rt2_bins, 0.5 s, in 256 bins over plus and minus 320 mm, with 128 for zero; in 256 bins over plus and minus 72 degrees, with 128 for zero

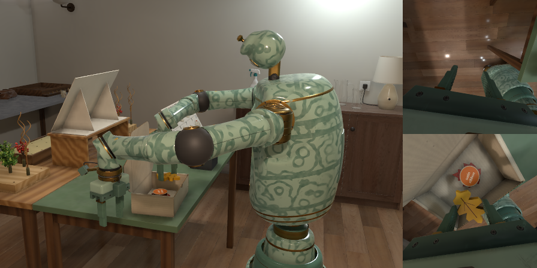R 463 17 118, -1 -2 -100, -48 -88 2, 58. L 522 392 120, 0 0 -100, -35 -94 -1, 56. Base. Camera 74 1368 646, 18 -95 -25, -98 -19 2

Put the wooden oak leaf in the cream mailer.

0 129 141 128 128 128 128 154 128 128 128 128 128 128 125 128 128 128
